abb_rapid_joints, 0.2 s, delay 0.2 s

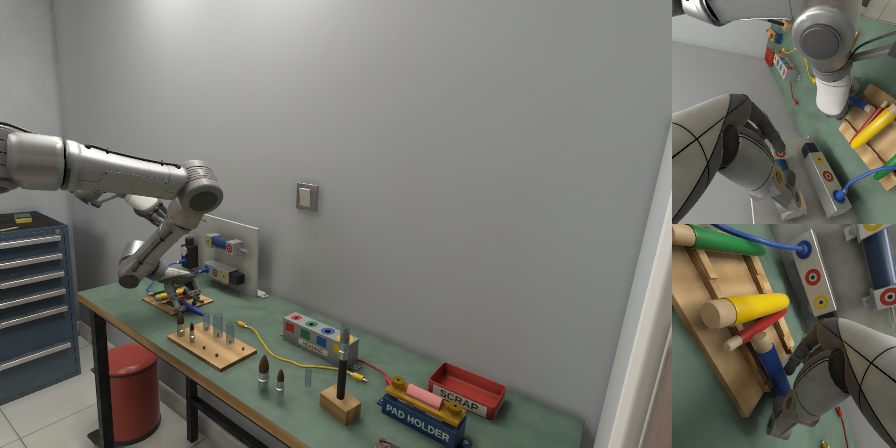R joints 81 24 -126 108 24 -81 109, 574 -74 17, 16 -44 -88, 96 26 4, 17, tips 16 27 122, 17 74 124, 7 47 80, -11 43 71. L joints 68 62 -85 133 22 -41 13, 582 80 244, 64 3 -77, -4 100 0, 13, tips 16 -29 122, 18 -71 123, 7 -47 80, -10 -44 71. Torso joints 810. Base. Camera -74 -1110 567, 78 59 -22, 61 -79 6
T_ROB_R: MoveAbsJ [81.2,24.5,-125.6,108.3,24.5,-80.8,109.1], vmax, fine, tool0;
T_ROB_R: g_MoveTo 16.9;
T_ROB_R: Set_thumb [15.9,27.4,121.7];
T_ROB_R: Set_index [17.4,73.8,123.5];
T_ROB_R: Set_middle [6.6,47.2,80.1];
T_ROB_R: Set_ring [-10.8,43.0,70.9];
T_ROB_L: MoveAbsJ [67.6,62.5,-85.5,132.7,22.5,-41.2,13.1], vmax, fine, tool0;
T_ROB_L: g_MoveTo 13.3;
T_ROB_L: Set_thumb [16.2,-29.5,122.2];
T_ROB_L: Set_index [18.1,-71.3,123.3];
T_ROB_L: Set_middle [7.0,-46.7,80.0];
T_ROB_L: Set_ring [-10.4,-43.7,71.4];
Set_torso [809.7];
Set_base [0.0,0.0,0.0];

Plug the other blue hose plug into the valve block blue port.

T_ROB_R: MoveAbsJ [80.7,24.2,-125.8,108.0,24.0,-81.1,109.3], vmax, fine, tool0;
T_ROB_R: g_MoveTo 14.1;
T_ROB_R: Set_thumb [15.9,30.4,121.7];
T_ROB_R: Set_index [17.4,70.8,123.5];
T_ROB_R: Set_middle [6.5,47.4,80.4];
T_ROB_R: Set_ring [-10.8,43.0,70.4];
T_ROB_L: g_MoveTo 13.4;
T_ROB_L: Set_thumb [15.9,-29.7,122.2];
T_ROB_L: Set_index [17.9,-71.2,123.1];
T_ROB_L: Set_middle [7.0,-47.2,79.7];
T_ROB_L: Set_ring [-10.4,-43.9,70.7];
